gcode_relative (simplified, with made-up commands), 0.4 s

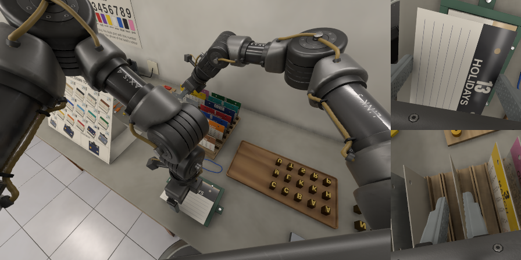R 730 -27 137, 35 45 -82, 77 -63 -1, 20. L 306 0 86, 0 0 -100, 81 -59 0, 104. Base. Head -6 50. Camera 126 -8 584, 64 -7 -76, -11 -99 0

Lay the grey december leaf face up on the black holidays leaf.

T1 G91 G1 X0.0 Y-0.2 Z-33.5
T2 G91 G1 X17.7 Y-10.0 Z-10.1 A0.0 B0.0 C0.0 S98.1
